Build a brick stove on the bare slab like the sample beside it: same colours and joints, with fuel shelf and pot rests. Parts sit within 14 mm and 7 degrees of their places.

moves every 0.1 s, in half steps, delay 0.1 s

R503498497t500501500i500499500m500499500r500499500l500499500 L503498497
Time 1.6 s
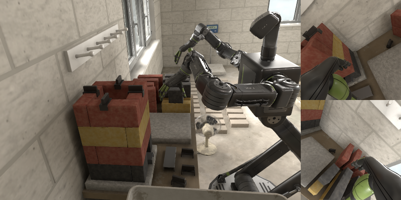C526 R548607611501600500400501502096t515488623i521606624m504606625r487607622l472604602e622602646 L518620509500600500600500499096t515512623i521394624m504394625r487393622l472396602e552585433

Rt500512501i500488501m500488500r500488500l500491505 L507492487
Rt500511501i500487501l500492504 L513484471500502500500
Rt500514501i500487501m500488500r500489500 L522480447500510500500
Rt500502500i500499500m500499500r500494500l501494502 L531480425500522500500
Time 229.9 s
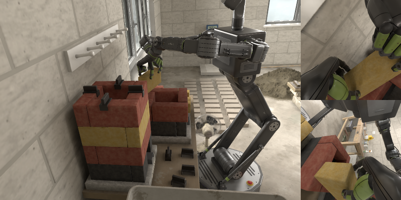C526 R495610585472576442590499456031t515516624i516580626m507545562r490543556l478542551e535590673 L484608559497600493589500455032t516486624i515423625m506455562r490457556l478458551e558556494

R501492499499496501500 L505492494500494500500
R497494494496490502500 L505492488503488500500
R491496492494482503500 L506494481504484498500
R488496492494476503500 L508496480506478497500
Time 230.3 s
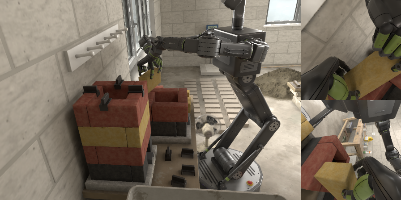C526 R494610585473575440591499459031t515516624i517580626m507545562r490543556l478542551e535590672 L484608559497600493591500459032t515486624i515423625m506455562r490457556l478458551e558556493

R486496492493474504500 L511496480507474498500
R484498493492472503500 L512496481507474498500
R487500491492474503500 L509496481506476497500
R487502488494478503500 L508500480504478498500
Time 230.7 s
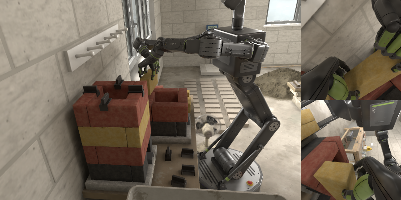C526 R491612583485572432597499477031t515516624i517580626m507545562r490543556l478542551e531591662 L485609555499600498597500477032t515486624i514423625m506455562r490457556l478458551e560555491

R492510488497488503500 L505508483
R498514487499496501500 L502514486e499508499
R503510494 L503508491501500499500e497508500
Le497504503
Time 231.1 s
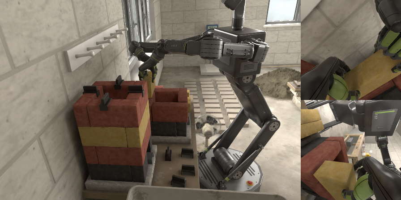C526 R488615580491569429599499487031t515516624i517580626m507545562r490543556l478542551e528591655 L485613551500600499599500487032t515486624i514423625m506455562r490457556l478458551e560556490

hold
hold
hold
hold
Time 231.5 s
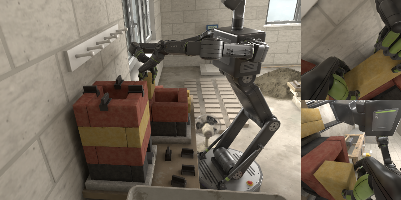C526 R488616579491569429599499487031t515516624i517580626m507545562r490543556l478542551e528591654 L485613551500600500599500487032t515486624i514423625m506455562r490457556l478458551e560557489

L504494498
R506496500 L504496498
R506498500503500500500 L504498498503500500500
L503500500
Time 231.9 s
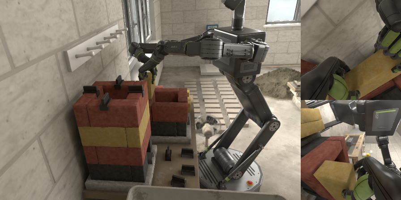C526 R488616579491570429599499487031t515516624i517580626m507545562r490543556l478542551e528591654 L485614551500600500599500487032t515486624i514423625m506455562r490457556l478458551e560557489

R504496501 L503500500504502498500
R504498501500500500500 L503498500
R506500500501500499500 L504498498
R507500501 L506500500
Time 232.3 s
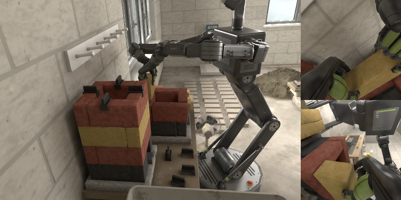C526 R488617579491571430599498486031t515516624i517580626m507545562r490543556l478542551e528592654 L485616551501600502599499486032t515486624i514422625m506455562r490457556l478458551e560558489

R507502501 L506502500
R504504501 L506502500
R504504501t499531492 L504504498
R504506501 L504506498
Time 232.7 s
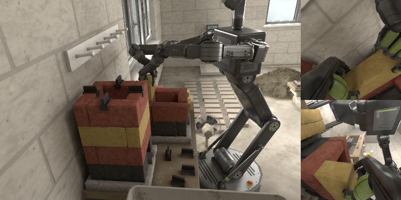C526 R488619579492571430599498486031t515516624i517580626m507545562r490543556l478542551e528592654 L485617551501600502599499486032t515486624i514423625m506455562r490457556l478458551e560559489

R504492501 L503490500t500469493
hold
R504492498
L504492498
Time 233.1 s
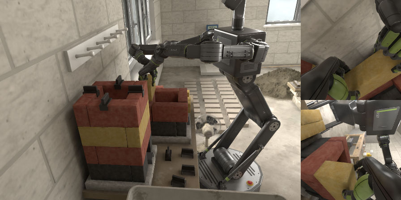C526 R488619580492571430599498486031t515516624i516580625m507545562r490543556l478542551e528593653 L485617551501600502599499486032t515486624i514423625m506455562r490457556l478458551e560560489

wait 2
R504498498t500518497i501482497 L504498498t500482497i503518497
Rt500502500i500498500 Lt500498500i500502500
Rt500498500i500502500 Lt500502500i500498500
Rt500496500i500504500 Lt500504500i500496500
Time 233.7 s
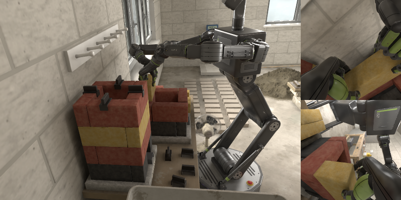C526 R488619579492571430599498486033t515515625i517581626m507545562r490543556l478542551e528593653 L485617551501600502599500486034t515488625i514422626m506455562r490457556l478458551e560560489

R503498500t500489499i500509500m500499502r500499502l500499501 Lt500508500i500492500m500501502r500501502l500501501
Ri499509500m500498507r500497503l500498504 Lt500508500i500491500m500501507r500502504
Rt500495500i499503500m500498507r500498506l500499503 Lt501504500i501495500m500501508r500501503l501502505
Ri499498500m500499507r500500505l501499505 Lt501500500m500501507r500501506l501501504
